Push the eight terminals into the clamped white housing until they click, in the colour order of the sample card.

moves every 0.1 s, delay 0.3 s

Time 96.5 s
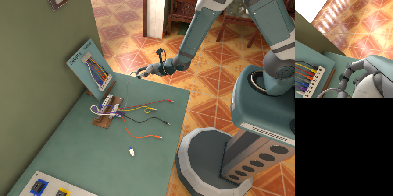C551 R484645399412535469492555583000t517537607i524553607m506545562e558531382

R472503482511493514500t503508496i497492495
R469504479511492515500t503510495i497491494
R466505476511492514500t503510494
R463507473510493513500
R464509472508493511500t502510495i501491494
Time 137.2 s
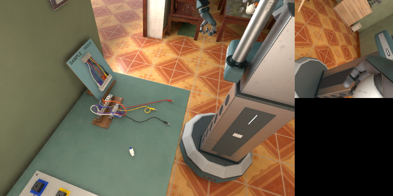C551 R597650503484596477575497434011t517528606i517566607m506543574e614543471

B499500515
B500500524
R499500500 B500500532
B500500539
B500500547
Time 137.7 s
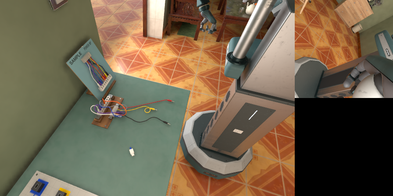C551 R597650507484596477576497435011t517528606i517566607m506543574e615543475

B500500554
B500500561
R500500499 B500500566
B500500572
B500500576
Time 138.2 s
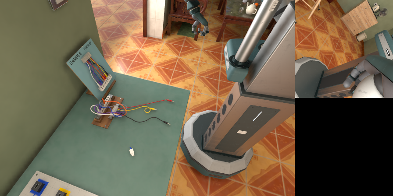C551 R583650500488596475583497445011t517528606i517566607m506543574e604544470

B500500580
B500500583
R500500499 B500500586
B500500587
B500500588
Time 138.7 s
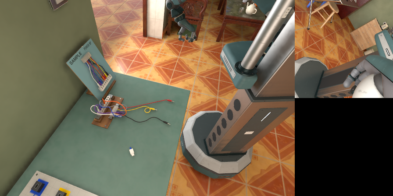C551 R558650479495596473595497470011t517528606i517566607m506543574e588544457

R500499500 B500500588
B500500587
B500500584
R500500501 B500500582
B500500578
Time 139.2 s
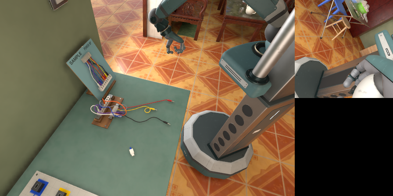C551 R538650448504596473600497501011t517528606i517566607m506543574e573543437

B500500574
B500500569
B500500564
B500500557
B500500550
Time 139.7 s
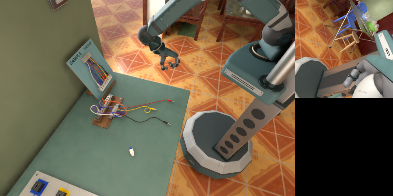C551 R529650416511596475595497530011t517528606i517566607m506543574e565544415

B500500543
R500500502 B500500536
B500500528
B500500519
B500500511
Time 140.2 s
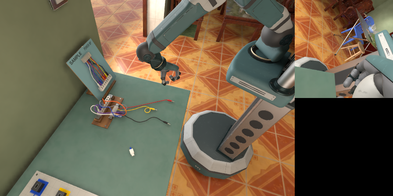C551 R528650392516596478588497548011t517528606i517566607m506543574e564544399

R500500501
hold
hold
hold
R500509499
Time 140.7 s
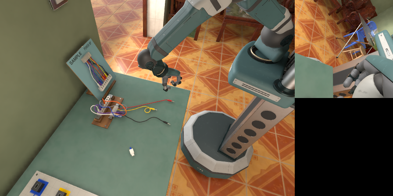C551 R529650385517596479584497554011t517528606i517566607m506543574e564544394

R501518499
R501525498
R501527498500499500500
R501526498
R500523499
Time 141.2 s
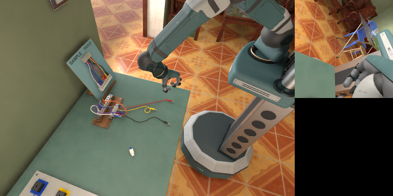C551 R529653385517596479584497554011t517528606i517566607m506543574e563546393

R500518499
R500513499
R500507500
hold
R500500500
